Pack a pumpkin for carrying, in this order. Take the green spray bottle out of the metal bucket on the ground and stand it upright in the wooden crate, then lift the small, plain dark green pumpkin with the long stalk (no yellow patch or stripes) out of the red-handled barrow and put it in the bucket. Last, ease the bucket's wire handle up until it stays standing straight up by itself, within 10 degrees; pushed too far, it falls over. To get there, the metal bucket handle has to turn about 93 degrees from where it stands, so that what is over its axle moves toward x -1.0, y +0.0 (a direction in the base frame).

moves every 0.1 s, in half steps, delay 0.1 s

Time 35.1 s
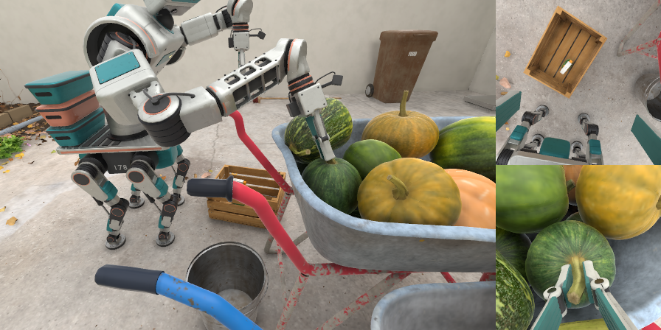C530 R554576394539588472507467406015e456545378 L497552520500600500504500400144e487492604

R496450502498502499500
hold
hold
hold
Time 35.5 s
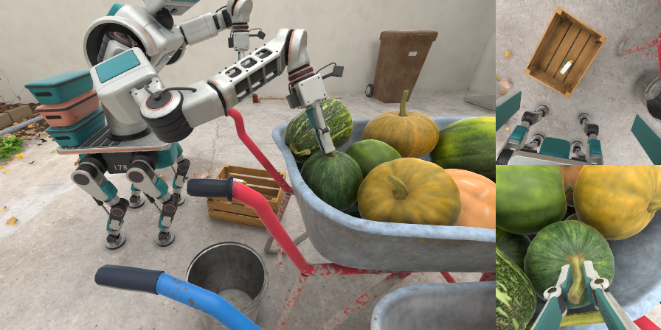C530 R553571394537588472507467406015e457543378 L497552520500600500504500400144e487492604

hold
R494476501499500494500
R490464500504500495500
R488454498505500494500
R488452498507502495500
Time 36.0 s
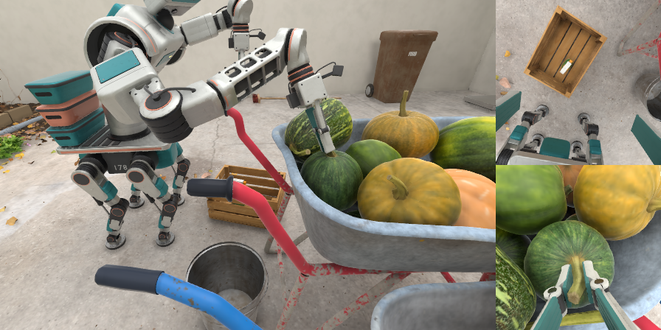C530 R553570393538588473507468405015e457543378 L497552520500600500504500400144e487492604

R494454498508500496500
R497448498510500497500
R500442500510500497500
R502448501510500497500
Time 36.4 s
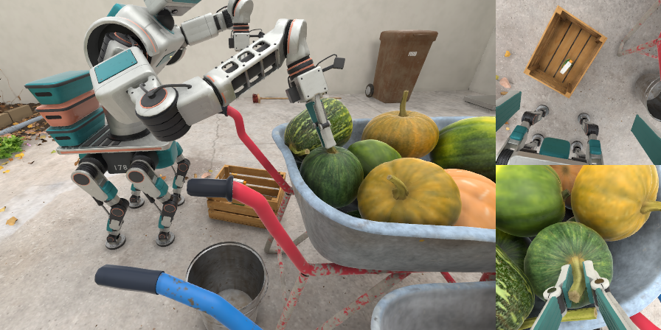C530 R553566392539589476506472404016e456541377 L497552520500600500504500400144e487492604

R500462503
R498474506
hold
hold
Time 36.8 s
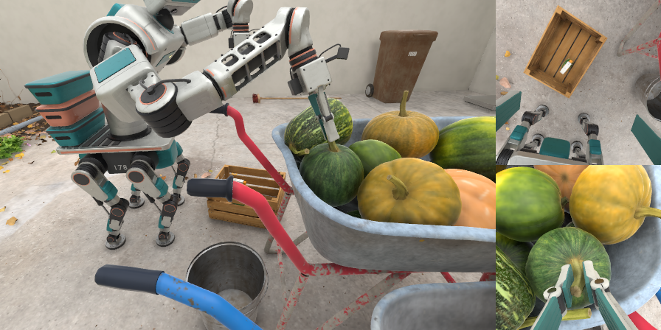C530 R554561391540589478505474404015e457539377 L497552520500600500504500400144e487492604

hold
R504470511506500502500
R513458513508500506500
R522446515508500509500
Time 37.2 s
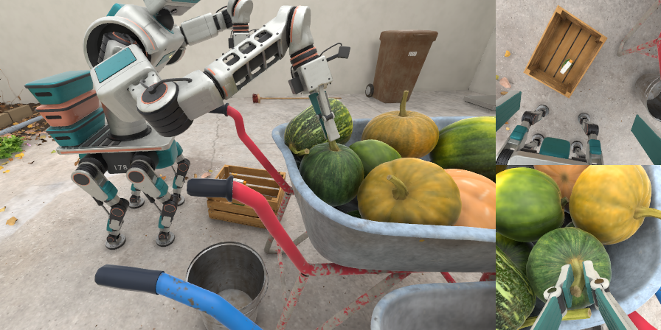C530 R554560391539589478505474404016e457539377 L497552520500600500504500400144e487492604

R525442517508498512500
R524454514510498513500
R523444513510498513500
R523440510511498512500
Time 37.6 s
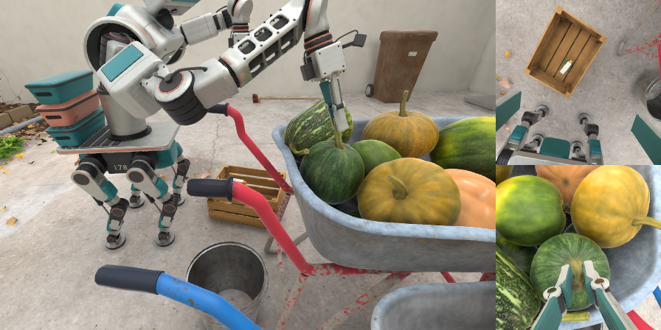C530 R559554392532593480507477403016e466534383 L497552520500600500504500400144e487492603

R522434507510498510500
R522438507508498509500
R521448506507498511500
R520472501506500512500
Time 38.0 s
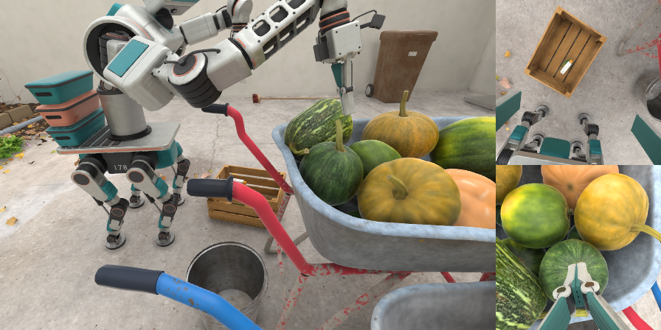C530 R563544393527595484508482402000e473527389 L497552520500600500504500400144e487492604

R518492497504500511500
hold
hold
hold
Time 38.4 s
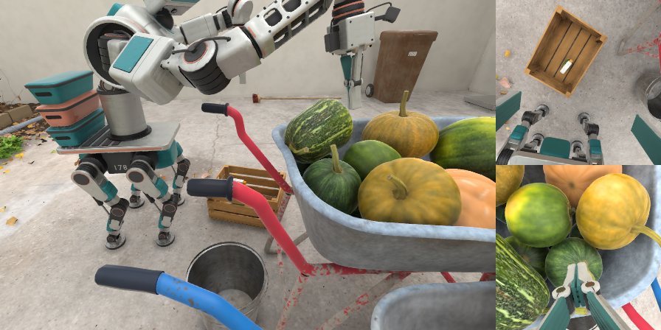C530 R566542392522597487510484402000e479521395 L497552520500600500504500400144e487493603

hold
hold
R499494502500500500500
hold
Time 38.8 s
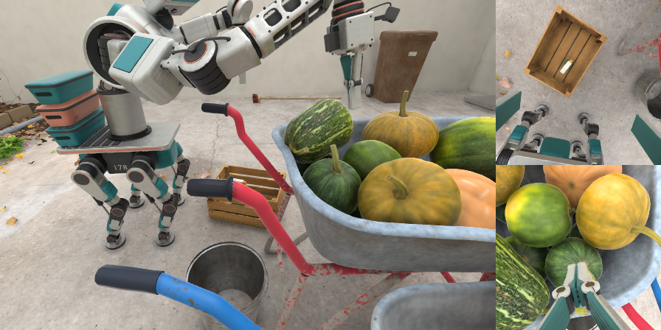C530 R566542392522597487510484402000e479521395 L497552520500600500504500400144e487493604

hold
R494508495502498501540 L500500500
R486518489504494501540
R471540479508486503540
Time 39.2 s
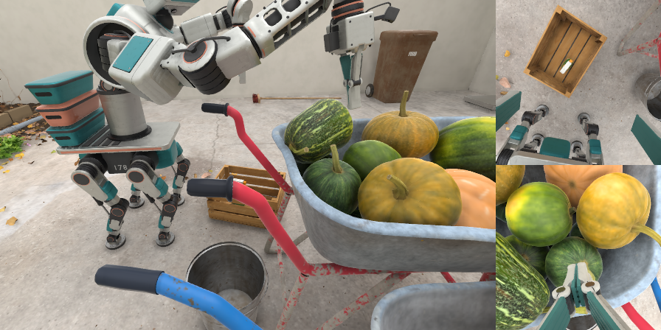C530 R565542392521597487510485402000e479521395 L497552520500600500504500400144e487493604

R458556469509480505540
R449568462512476507525
R449566462512476507500
R458554469511480506500
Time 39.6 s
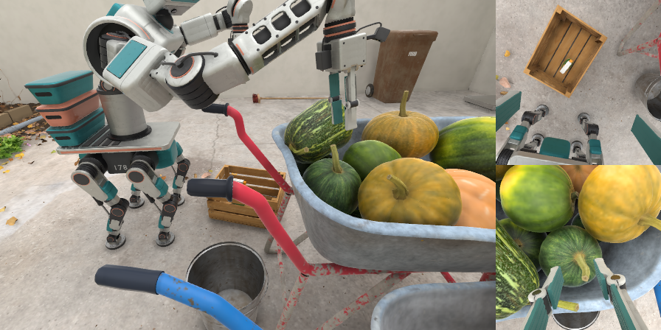C530 R558552387519598495522491403046e472527388 L497552520500600500504500400144e487493604

R471538479508486503500
R483520489
hold
hold
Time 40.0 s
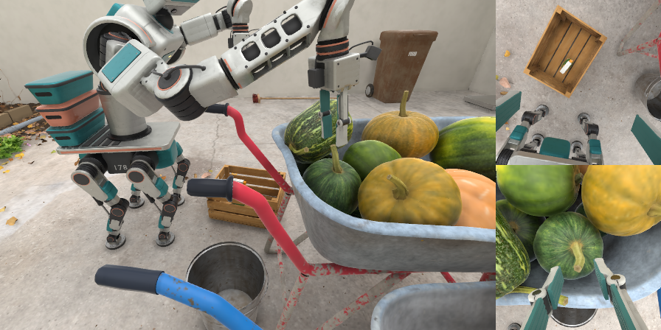C530 R553559384518598501530495405046e466532383 L497552520500600500504500400144e487493604

hold
R501512498
R504528498
R508552499
R511570499
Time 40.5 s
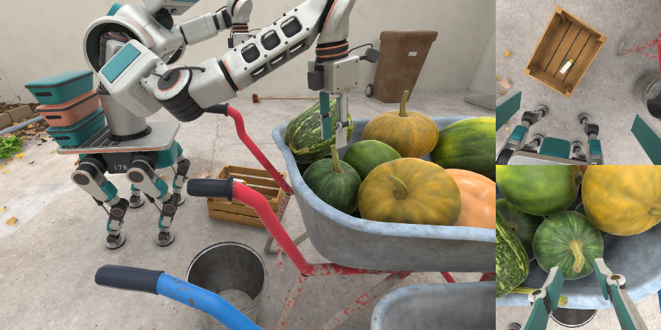C530 R553561383517598500530495405046e466533383 L497552520500600500504500400144e487493604

R511570499
R511560499
R508546499
R506536499500500497500
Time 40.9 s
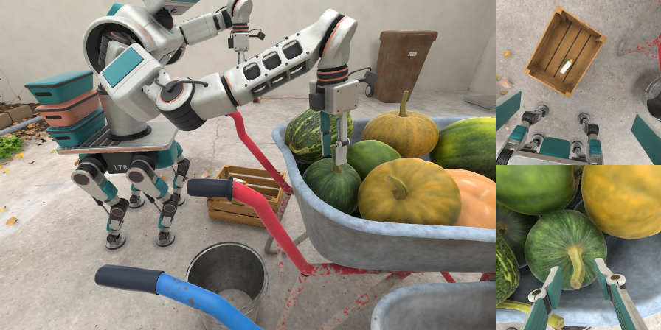C530 R555572383517599501530495405046e466539384 L497552520500600500504500400144e487493604

R506532499
R506526499
hold
hold
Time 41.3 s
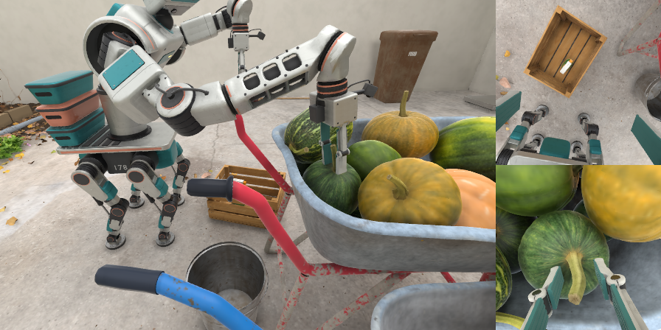C530 R556578383518598501530495405046e465542384 L497552520500600500504500400144e487493604

R500502500
R500502500500500500460
R500502500500500500460
R500502500500500500460
R500502500499500502460
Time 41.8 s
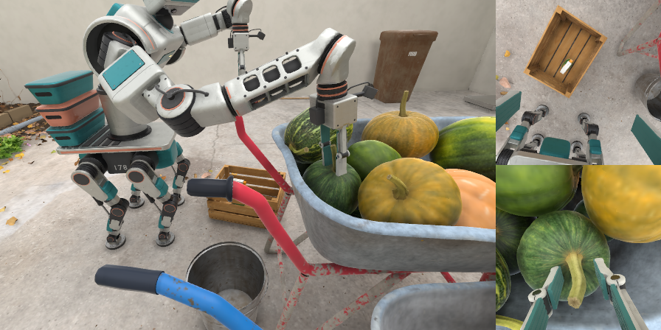C530 R556579383518598501530495405042e465543384 L497552520500600500504500400144e487493604

R500500500498502499480
hold
R503498492
R503492492
R502484494494504498500
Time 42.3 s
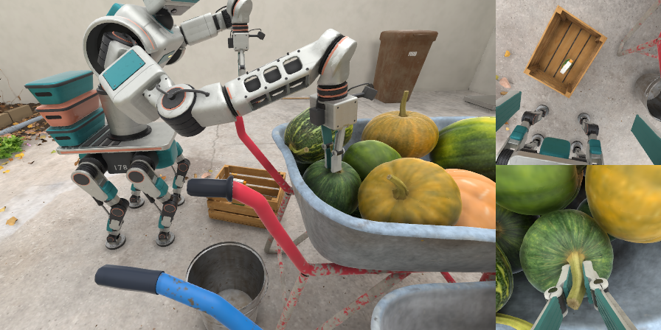C530 R556579384517598503531497405014e465543385 L497552520500600500504500400144e487493604

R502478501487504497500
R501474508480504497500
R499468517471502495500
R497462520469502494500
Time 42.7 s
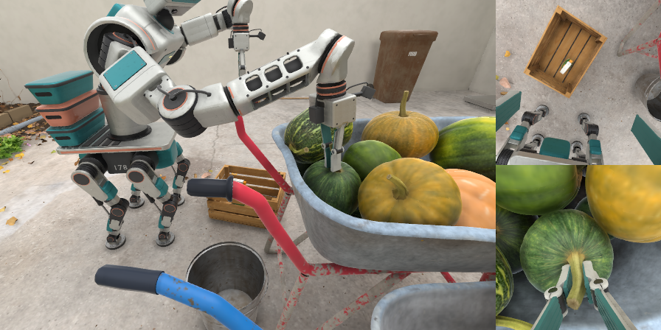C530 R556579385517599496530491405014e465543385 L497552520500600500504500400144e487492604

R494460521471502492500
R494456521473502492500
R494456521478500493500
R495458519481500492500
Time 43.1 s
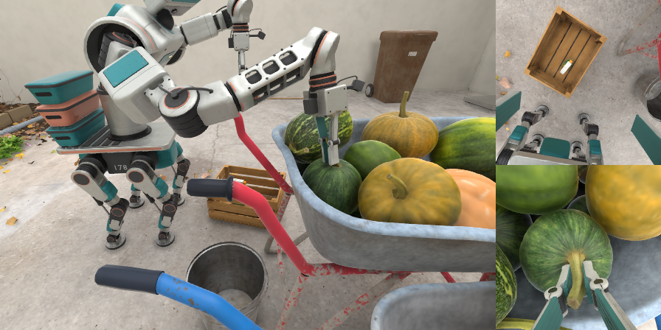C530 R555576389519596480530475408014e466543385 L497552520500600500504500400144e487492603

R494448518482500494500
R494446518481502495500
R494442518481502495500
R494448518481502495500
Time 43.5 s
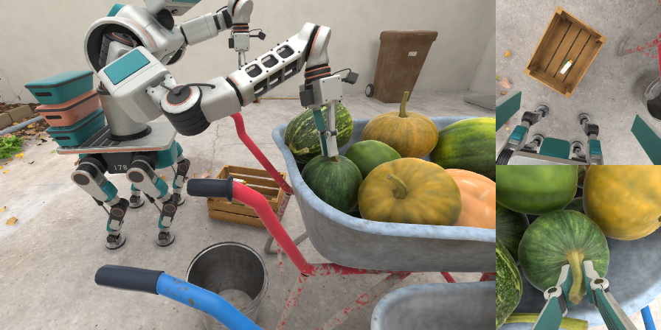C530 R555571392520593470530465411015e466541385 L497552520500600500504500400144e487492604

R493462515482500496500
R494470511484500498500
R495472506487500497500
hold
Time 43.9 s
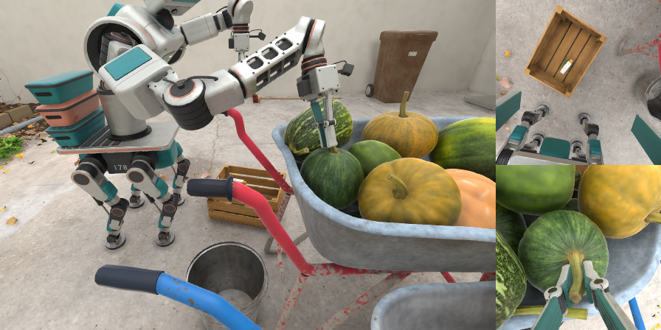C530 R554567394521590463529458414014e468539386 L497552520500600500504500400144e487493604

hold
hold
R503478490502500504500
R509468479513500510500
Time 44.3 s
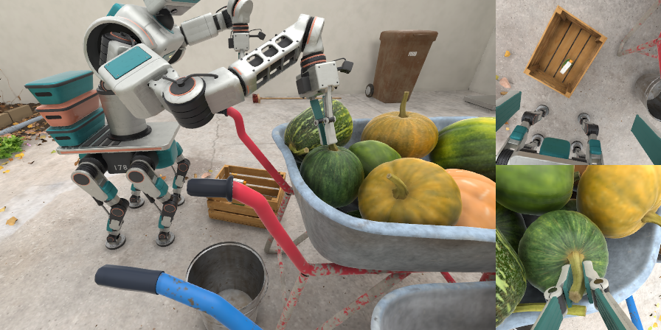C530 R554566394521590462530457415014e469538386 L497552520500600500504500400144e487492604

R514458473520502513500e520458511
R516456474522502515500e523452516
R520456478521500512500e527456524
R522458482520500511500e532460533
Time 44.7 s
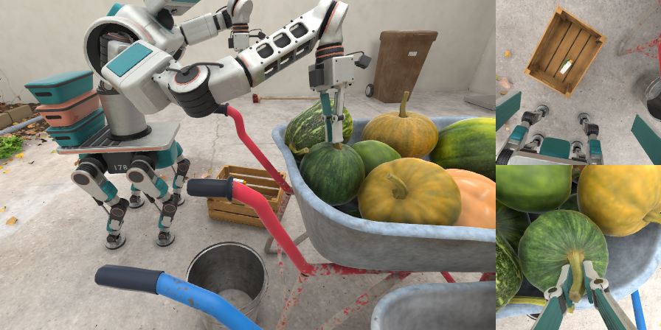C530 R556562389510596475533473410014e472532389 L497552520500600500504500400144e487492604

R517466491513500506500e520470523
Re507484511
hold
hold
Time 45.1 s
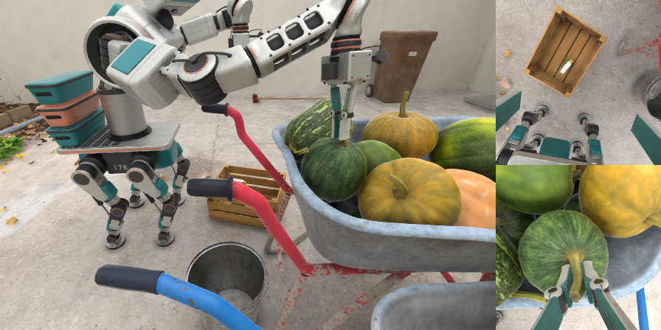C530 R559559387505598483534482408014e477527393 L497552520500600500504500400144e487493604

R499484502
R499482502498500496500
R496478512491500493500e484494482
R490472523482500488500e477494474
R488468531473500486500e477490474
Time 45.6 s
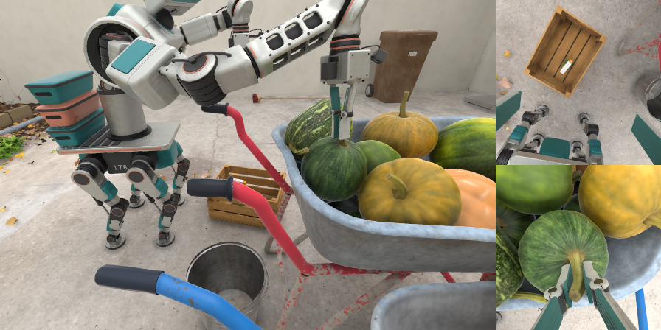C530 R559559388507598481534479408014e477527393 L497552520500600500504500400144e487493604

R490464535471500485500e484488482
R493466535470500486500e489484488
R495468535470500486500e492478491
R497470533473500486500e497478495
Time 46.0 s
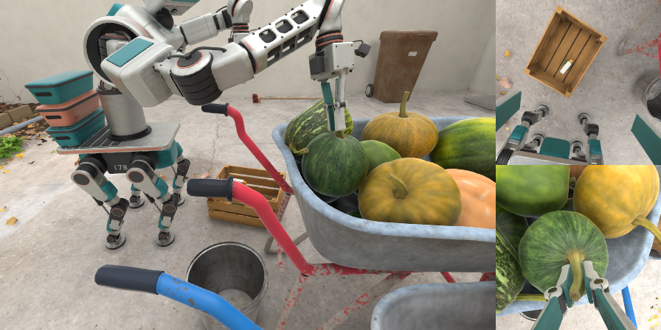C530 R557555393514592464532462413014e474525390 L497552520500600500504500400144e487492604

R497470533473500486500e498484499
R499474527e500492503
R499480517488500493500e502490501
Re498494499
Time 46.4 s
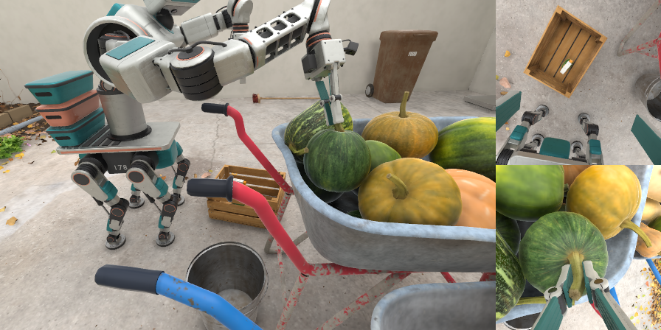C530 R557553397519586452529449419014e474523389 L497552520500600500504500400144e487492604

hold
hold
R506476499509500502500
R513466490518500506500
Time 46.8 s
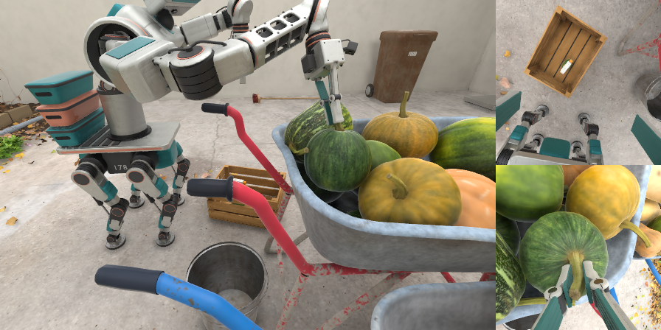C530 R557553398519586452529449419014e474523389 L497552520500600500504500400144e487493604

R519456482528500510500
R521452481528500510500
R517452478527500508500
R515454481523500506500
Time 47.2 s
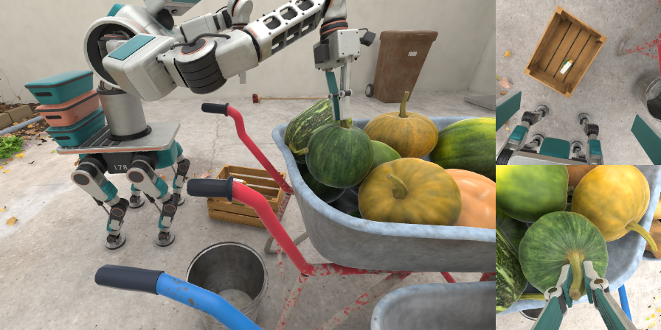C530 R560549394513594468532465412014e477520392 L497552520500600500504500400144e487493604

R510452487516500502500
R507446495e507456513
R502436501e503448510
R499426502e501444511
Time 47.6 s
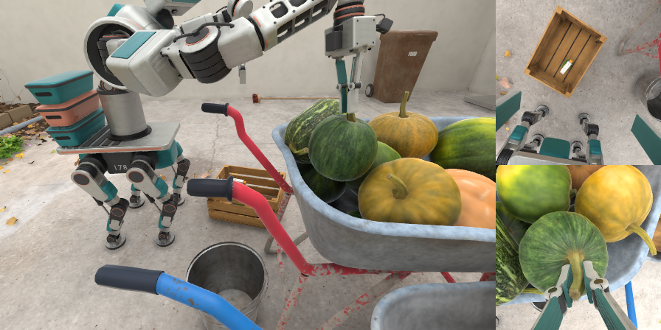C530 R562543392510597477533475409014e480515396 L497552520500600500504500400144e487493604

R497416500e503440515
R497412500e503432518
R496412499
R494420501
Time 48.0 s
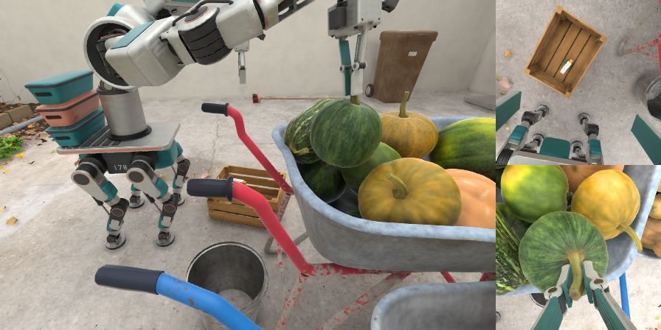C530 R562532391509597477533475409014e480505398 L497552520500600500504500400144e487493604

R494442501
R496464502
R499480502
hold
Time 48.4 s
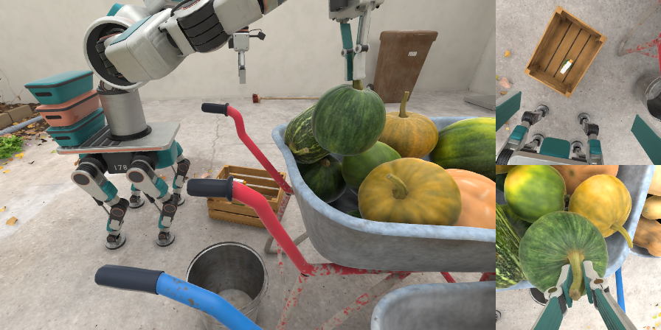C530 R562525391510597476533474409014e480499400 L497552520500600500504500400144e487493604

hold
R497474498
R496468489498498499500
R495452471498494499500
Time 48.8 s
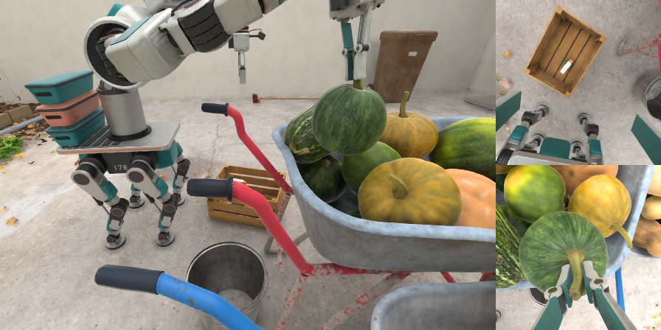C530 R562524390510597477533475409014e480499400 L497552520500600500504500400144e487493604

R490438454498490499500
R474428433500488497500
R456432417500484497500
R433452408498482499500
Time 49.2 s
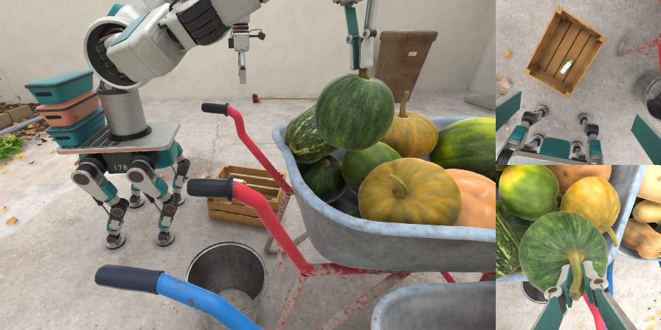C530 R560516382512597477538475411014e480495402 L497552520500600500504500400144e487492604

R414476412498480499500
R398502426498482499500
R389520440500484497500
R382534462501486498500
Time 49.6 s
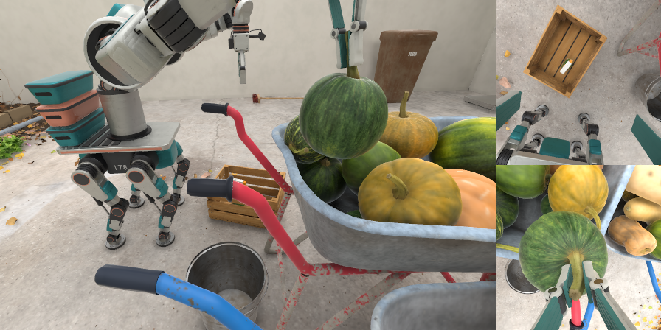C530 R546514366515596478548473416014e469497387 L497552520500600500504500400144e487493604

R378544483503488500500
R380548509502492501500
R382550529
R390552548
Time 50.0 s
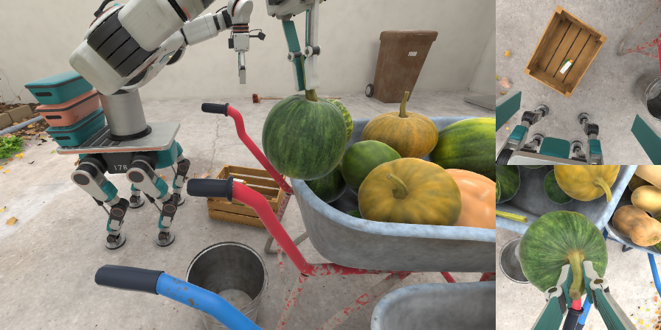C530 R526524363516596478553473420014e447506370 L497552520500600500504500400144e487493604

R397558559503502500500
R407570559503504500500
R415582555503506500500
R426594546502508501500
